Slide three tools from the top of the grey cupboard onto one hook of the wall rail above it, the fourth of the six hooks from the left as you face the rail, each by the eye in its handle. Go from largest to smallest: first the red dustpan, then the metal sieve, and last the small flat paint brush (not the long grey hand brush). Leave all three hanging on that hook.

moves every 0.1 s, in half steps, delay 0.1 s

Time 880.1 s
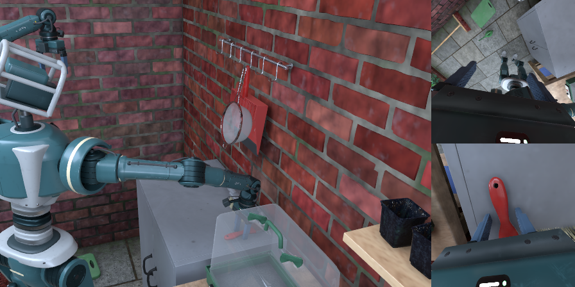C524 R527733565488599493452500588051e481645526 L332597645500600500592500460110e280571600

R500500500500500500460
R500500500500500500460
R500500500500500500460
R500500500500500500460
R500500500500500500466
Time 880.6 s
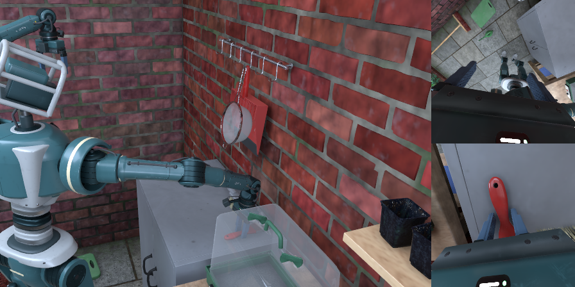C524 R527733565488599493452500588029e481645526 L332597645500600500592500460110e280572600

hold
hold
hold
R486498483500496500500
R471494466500490500500
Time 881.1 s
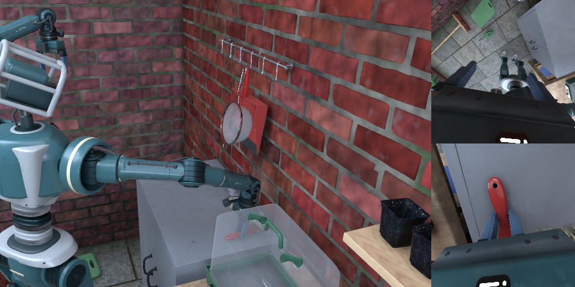C524 R527733564488599493452500588024e481645526 L332597645500600500592500460110e280572600

R461494451500482500500
R455496446499474502500
R456498451499470502500
R461500463500466500500
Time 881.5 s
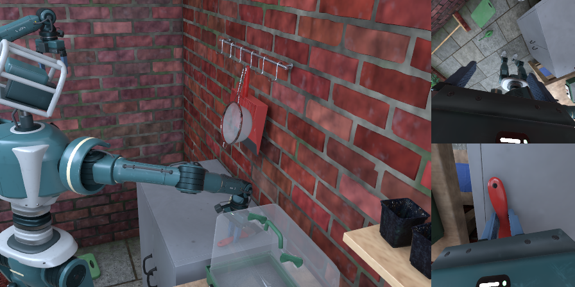C524 R518732554489599491439501579024e481642511 L332597644500600500592500460110e280572600

R464500474502466501500
R465500481501466503500
R465500490499466502500
R463500496500466500500
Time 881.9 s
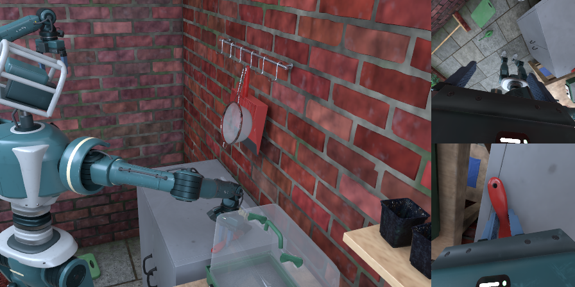C524 R510732548491599489421500561024e479642500 L332597644500600500592500460110e280572600

R463500500500468500500
R467500502500472500500
R476502503499478502500
R483504502499484502514
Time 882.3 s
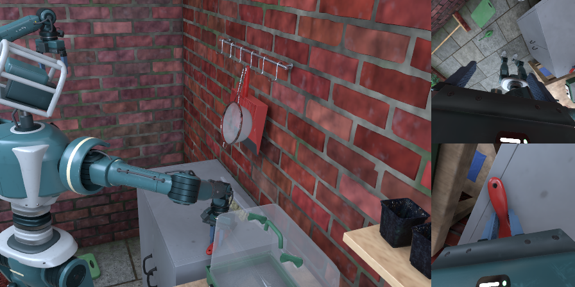C524 R503732548494599487409500541024e477642496 L332597645500600500592500460110e280572600

R490504501
hold
R500500500
hold
R500498500488500505500
